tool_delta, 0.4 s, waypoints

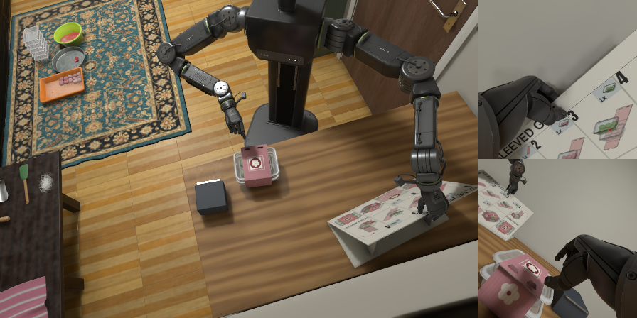R -87 1087 616, 25 74 -63, 21 -68 -71, 22, tips 12 15 105, 13 63 105, 6 36 62, -8 34 55, -18 33 50. L 484 999 252, 5 99 -10, -41 11 91, 2, tips 12 -30 104, 18 -46 105, 4 -43 106, -11 -45 102, -23 -55 91. Base. Camera 2049, -9 90 42, 100 9 0

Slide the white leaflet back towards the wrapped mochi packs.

R499500500500500500501t500500500i500500500m500500500l500500500 L601514499500501511498t502488496i500504498m500506497r500503499l500500500 B500500500
